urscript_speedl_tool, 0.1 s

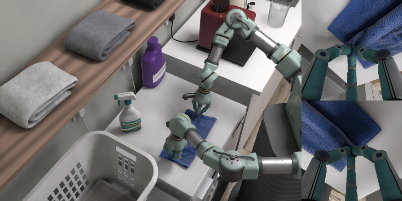R 187 1424 1124, -11 99 -7, 32 10 94, 4, tips 0 -10 146, 9 4 145, -9 4 146. L 52 1424 882, -9 100 3, 62 3 78, 5, tips 0 12 145, 10 -5 145, -8 -4 144. Camera 2325, -3 76 65, 100 4 0

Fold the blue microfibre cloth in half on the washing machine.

speedl(in_tool([-0.142, -0.043, -0.115, 0.02, -0.08, 0.01]), a=5) # right
rq_move(255) # right
set_thumb([0.000, 0.000, 0.000]) # right
set_index([0.000, 0.000, 0.000]) # right
set_middle([0.000, 0.000, 0.000]) # right
speedl(in_tool([-0.153, 0.034, -0.120, -0.06, -0.11, 0.00]), a=5) # left
rq_move(255) # left
set_thumb([0.000, 0.000, 0.000]) # left
set_index([0.000, 0.000, 0.000]) # left
set_middle([0.000, 0.000, 0.000]) # left
